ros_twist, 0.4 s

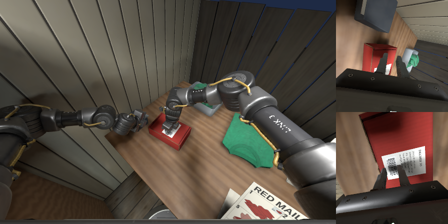R 564 -5 99, 8 10 -99, 82 -57 1, 29. L 597 134 177, 69 -27 -67, 56 -38 74, 24. Base. Head 0 48. Camera 131 2 745, 67 0 -74, 0 -100 0

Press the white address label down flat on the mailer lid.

right_twist: {linear: {x: -0.082, y: -0.119, z: 0.128}, angular: {x: -0.09, y: 0.05, z: 0.28}}
right_gripper: {position: 0.063}
left_twist: {linear: {x: -0.007, y: -0.013, z: 0.081}, angular: {x: 0.11, y: 0.16, z: -0.01}}
left_gripper: {position: 0.060}
cmd_vel: {linear: {x: 0.000, y: 0.000}, angular: {z: 0.000}}
head: {pan: 0.00, tilt: 0.00}
